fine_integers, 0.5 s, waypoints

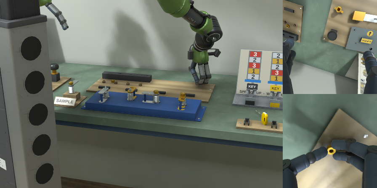R 572 -185 6, 0 0 -100, -46 -89 0, 7, tips 0 -12 129, 12 11 130, -12 12 131. L 244 296 215, 8 -12 -99, -57 81 -14, 126, tips 0 75 145, 12 -74 147, -12 -74 147. Base. Camera -737 -1037 552, 70 62 -35, 65 -76 -1
57249,-18457,625,30466,-7478,-7,658,0,-1238,12861,1152,1080,13012,-1151,1180,13057,24433,29647,21532,-9264,29500,-2157,12610,0,7517,14544,1151,-7407,14654,-1152,-7408,14654,0,0,0

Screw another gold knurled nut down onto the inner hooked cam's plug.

51641,-17347,2818,30956,2464,66,0,0,-925,12729,1152,880,12899,-1151,823,12887,24393,29652,21541,-9262,29494,-2161,12610,0,7519,14542,1152,-7410,14652,-1151,-7410,14652,21,-2,-2
